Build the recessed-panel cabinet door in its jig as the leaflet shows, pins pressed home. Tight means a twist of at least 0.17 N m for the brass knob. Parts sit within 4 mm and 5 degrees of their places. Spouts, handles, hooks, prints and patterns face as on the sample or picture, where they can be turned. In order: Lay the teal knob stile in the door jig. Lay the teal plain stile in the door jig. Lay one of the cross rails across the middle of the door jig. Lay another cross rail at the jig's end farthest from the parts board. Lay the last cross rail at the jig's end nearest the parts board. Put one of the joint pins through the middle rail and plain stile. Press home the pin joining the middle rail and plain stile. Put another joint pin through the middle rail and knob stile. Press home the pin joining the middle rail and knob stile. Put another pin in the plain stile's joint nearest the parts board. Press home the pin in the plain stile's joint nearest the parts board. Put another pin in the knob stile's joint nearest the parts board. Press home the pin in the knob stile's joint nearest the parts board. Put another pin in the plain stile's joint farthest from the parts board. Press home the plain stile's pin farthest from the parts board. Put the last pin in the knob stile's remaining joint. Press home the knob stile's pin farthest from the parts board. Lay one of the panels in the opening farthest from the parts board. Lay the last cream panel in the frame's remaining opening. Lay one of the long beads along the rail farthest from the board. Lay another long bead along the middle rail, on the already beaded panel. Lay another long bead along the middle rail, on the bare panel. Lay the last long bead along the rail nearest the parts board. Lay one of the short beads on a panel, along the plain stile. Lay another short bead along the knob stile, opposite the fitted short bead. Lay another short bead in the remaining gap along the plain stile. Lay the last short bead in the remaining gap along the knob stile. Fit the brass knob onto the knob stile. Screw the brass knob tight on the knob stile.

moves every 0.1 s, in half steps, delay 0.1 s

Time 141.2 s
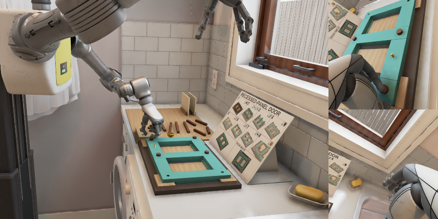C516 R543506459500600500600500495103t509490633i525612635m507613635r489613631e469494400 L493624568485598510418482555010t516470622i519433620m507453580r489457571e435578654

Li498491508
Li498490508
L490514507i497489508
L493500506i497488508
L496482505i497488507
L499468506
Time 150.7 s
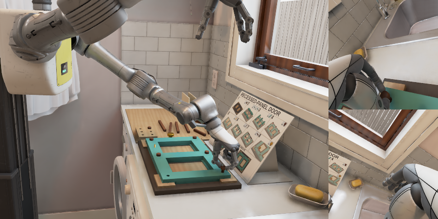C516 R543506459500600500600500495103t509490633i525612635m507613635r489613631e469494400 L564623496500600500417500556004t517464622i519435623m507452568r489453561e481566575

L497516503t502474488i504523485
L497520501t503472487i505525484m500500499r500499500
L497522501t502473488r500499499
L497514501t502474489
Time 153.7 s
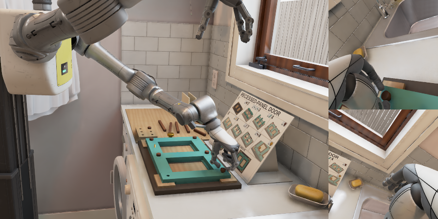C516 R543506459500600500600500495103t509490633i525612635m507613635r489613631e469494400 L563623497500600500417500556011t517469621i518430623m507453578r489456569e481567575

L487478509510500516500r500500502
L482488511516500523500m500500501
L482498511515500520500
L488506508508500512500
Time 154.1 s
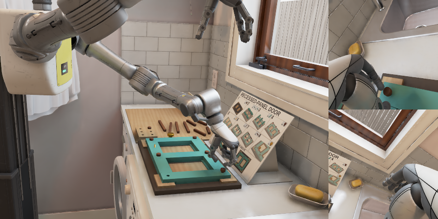C516 R543506459500600500600500495103t509490633i525612635m507613635r489613631e469494400 L560619499487599509418484555012t516470622i518429623m506453580r489456571e483562573

L491514505504500506500
L493516506
L493518506e500496491
L493522506i499498502e503494493
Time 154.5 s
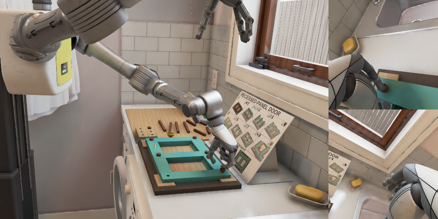C516 R543506459500600500600500495103t509490633i525612635m507613635r489613631e469494400 L559622499483598511419480554011t516470622i519431622m507453580r489456571e484560570

L494528508i499496503e501498492
L493534510i498495504e500500491
L493536510i498494505e496502489
Li498493506
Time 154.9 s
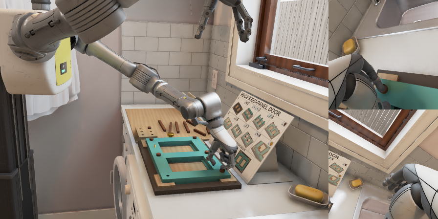C516 R543506459500600500600500495103t509490633i525612635m507613635r489613631e469494400 L559623499485598510418482555010t516470622i519434619m507453580r489456571e485559571

Li497491507
Li497489508
Li497487509
L490532513i496486510
L490538513i496484510
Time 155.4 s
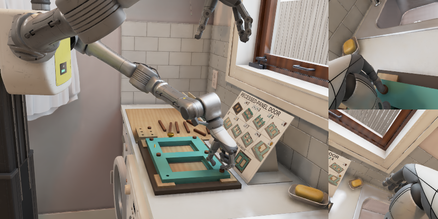C516 R543506459500600500600500495103t509490633i525612635m507613635r489613631e469494400 L559624499485598510418483555009t516470622i519435619m507453580r489456571e485559571

L490542513
Li496483509
hold
Li496482509
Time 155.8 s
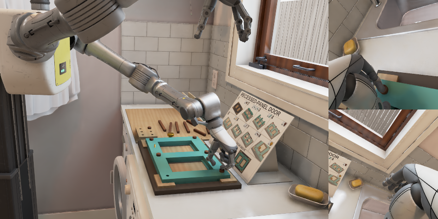C516 R542505459500600500600500495103t509490633i525612635m507613635r489613631e469494400 L559623499486599509418483555009t516470622i519434620m507453580r489456571e485559571

hold
L491528509i496481508
L494514508i496480508
L497496507
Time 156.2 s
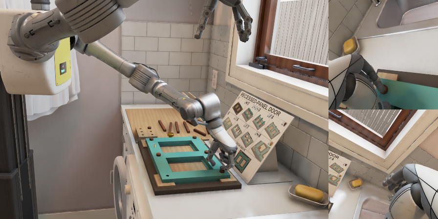C516 R543506459500600500600500495103t509490633i525612635m507613635r489613631e469494400 L559624499486599509418483555010t516470622i519433621m507453580r489456571e484559571

L500476504i496481507
L494464513i496482505
L479460532i498491501
L461466557i502510496
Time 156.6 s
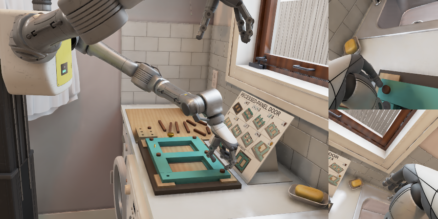C516 R544506459499600500600501495103t509490633i525612635m507613635r489613631e469494400 L559620500483598511419480554019t516470622i515415629m507453580r489456571e486558574

L449482580i502514495e493522598
L443496593i502513496
L442500595
L443502593
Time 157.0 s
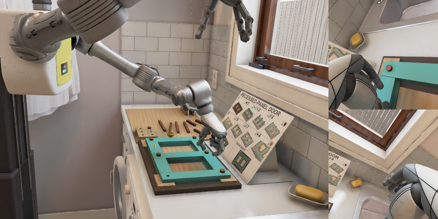C516 R543506459500600500600500495103t509490633i525612635m507613635r489613631e469494400 L549615516484598511418481554014t516470622i517426624m507453580r489456571e484563596

L441502592
L440500594
L439500596
L442500595e456502592
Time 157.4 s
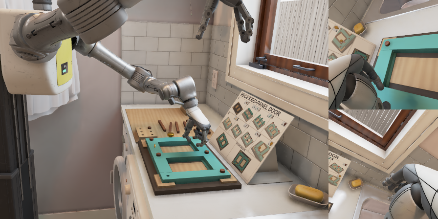C516 R543506459500600500600500495103t509490633i525612635m507613635r489613631e469494400 L537615535484598511418480554013t516470622i518428624m507453580r489456571e475569618

L442500595e453496591
L442500595500500500500
L442500595498500499500
L440500594497500497500
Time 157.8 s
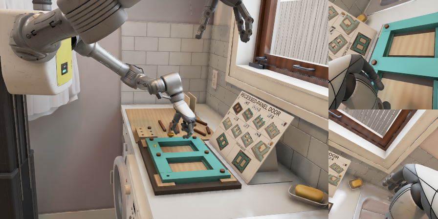C516 R543506459500600500600500495103t509490633i525612635m507613635r489613631e469494400 L525615556485598511418481554013t516470622i518428624m507453580r489456571e464569638

L439500596495500496500
L439502596494500493500
L440500594494500493500
L440500594494500493500
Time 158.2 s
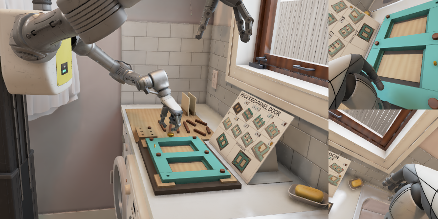C516 R543506459500600500600500495103t509490633i525612635m507613635r489613631e469494400 L513616576489599508417487555013t516470622i518428624m507453580r489456571e445567658

L441500592494500493500
L441500592495500491500
L441500592495500491500
L447510584494500493500
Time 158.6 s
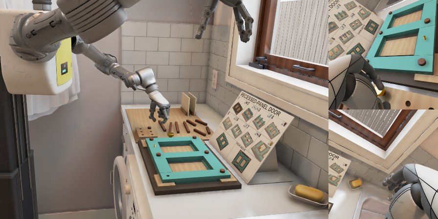C516 R543506459500600500600500495103t509490633i525612635m507613635r489613631e469494400 L500615596496600503417494555013t516470622i518428624m507453580r489456571e422558674

L456524568496500494500
L471532544497500497500
L487532520
L498524505500500500500
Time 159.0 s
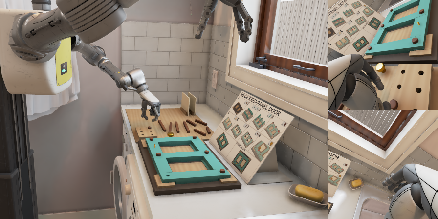C516 R543506459500600500600500495103t509490633i525612635m507613635r489613631e469494400 L491620611500600500417500556013t516470622i518428624m507453580r489456571e405549680

hold
hold
hold
hold
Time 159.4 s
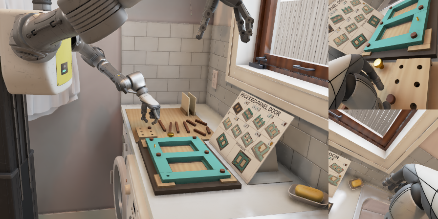C516 R544506459500600500600500495103t509490633i525612635m507613635r489613631e469494400 L491623612500600500417500556013t516470622i518428624m507453580r489456571e404550680

hold
L499500497
hold
hold
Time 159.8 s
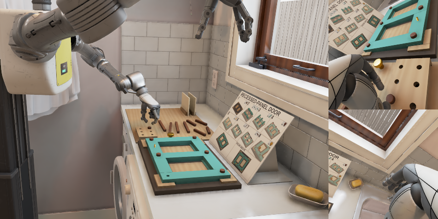C516 R543506459500600500600500495103t509490633i525612635m507613635r489613631e469494400 L491623611500600500417500556013t516470622i518428624m507453580r489456571e404550680

hold
hold
L499514497
L502528496
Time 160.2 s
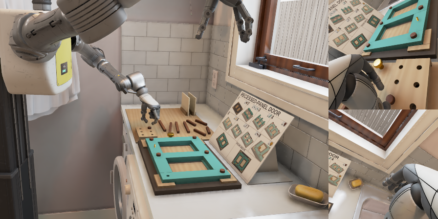C516 R543506459500600500600500495103t509490633i525612635m507613635r489613631e469494400 L491623611500600500417500556013t516470622i518428624m507453580r489456571e404551680

L499530497
L498524499
L498512499
L497504501
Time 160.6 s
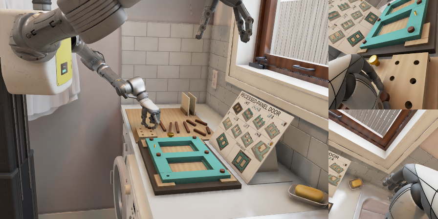C516 R543506459500600500600500495103t509490633i525612635m507613635r489613631e469494400 L492629611500600500417500556012t516470622i518429623m507453580r489456571e404555678

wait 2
Lt500498500i500501500
Lt501495500i501504500
hold
Lt501495500
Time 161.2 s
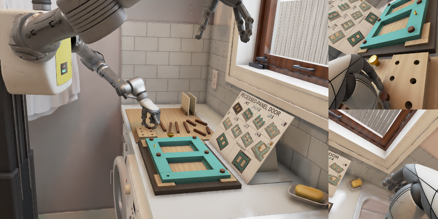C516 R543506459500600500600500495103t509490633i525612635m507613635r489613631e469494400 L492629611501600500417501556010t517468622i518429623m507453580r489456571e404556678

Lt500501500i500504501
Lt500501500i500504501
Li500504501
Li500504500
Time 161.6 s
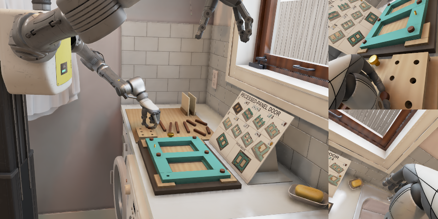C516 R543506459500600500600500495103t509490633i525612635m507613635r489613631e469494400 L492629611500600500417501556007t517467622i519434623m507453580r489456571e404556678

Li500505500
hold
Lt500499500i500500501
Lt500495499i500502499m500500499r500500499
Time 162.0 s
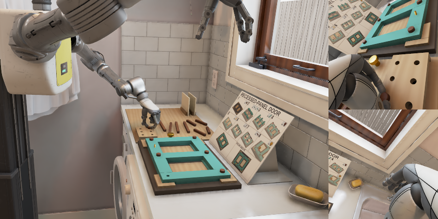C516 R543506459500600500600500495103t509490633i525612635m507613635r489613631e469494400 L492629611501600500417501556006t517468622i519437623m507453580r489456571e404556678

Lt501493498i501504498m500500496r500500497
Lt501494498
Lt500495499m500500496r500500497
Lt500495499m500500497r500500497
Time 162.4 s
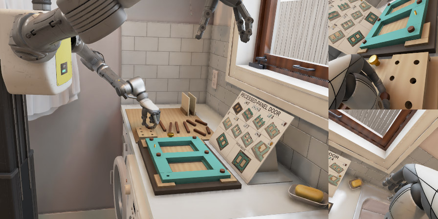C516 R543506459500600500600500495103t509490633i525612635m507613635r489613631e469494400 L492629611500600500417501556004t517466622i519437623m507453577r489456569e404556678

Lt500495499m500500497r500500497
L496498500t500495499m500500497r500500497
L496482500
L498462499t500496499m500500497r500499497
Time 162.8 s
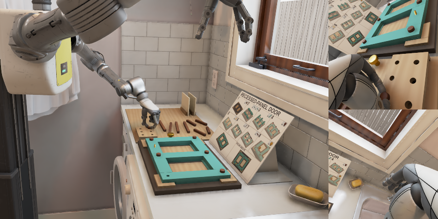C516 R543506459500600500600500495103t509490633i525612635m507613635r489613631e469494400 L492629611500600500417500556004t517466622i519437623m507453573r489456565e404555678

L500442491
L500434476e525470509
L507446446t500496499m500499498r500499498e540504494
L513466418
